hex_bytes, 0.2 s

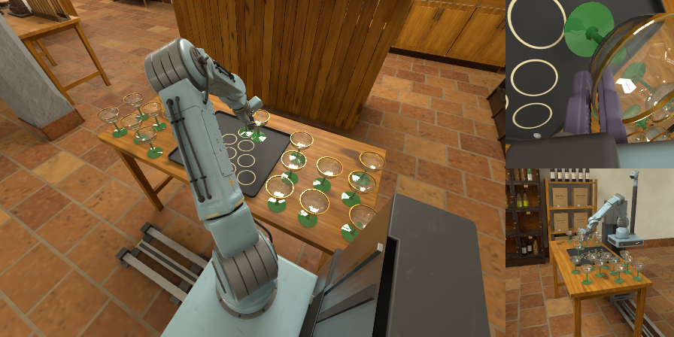R -9 567 722, 34 92 21, 78 -40 48, 7. Base. Camera 707, 0 76 64, 100 0 0

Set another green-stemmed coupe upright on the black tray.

8BC6547A0800800800FFF800800800
